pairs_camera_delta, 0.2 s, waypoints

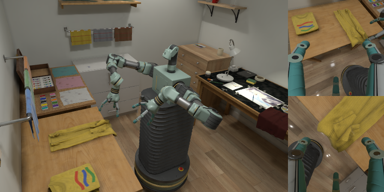R -249 108 1568, -24 90 36, -71 -42 56, 142, tips 0 -80 147, 69 40 147, -69 40 146. L -28 130 1288, -71 62 34, -43 -76 49, 142, tips 0 82 146, 71 -41 146, -71 -41 146. Base. Camera 1822, 4 -86 -50

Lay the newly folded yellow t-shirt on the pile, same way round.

R: position x=-1 y=+1 z=+0 rotation rx=+0.0 ry=+0.0 rz=+0.0 index index_x=+0 index_y=+0 index_z=+1 middle middle_x=+0 middle_y=+0 middle_z=+0 | L: position x=-1 y=+1 z=+0 thumb thumb_x=+0 thumb_y=+0 thumb_z=+0 index index_x=+0 index_y=+0 index_z=+0 middle middle_x=+0 middle_y=+0 middle_z=+0 | base forward=-16 left=+0 turn_left=+0.1
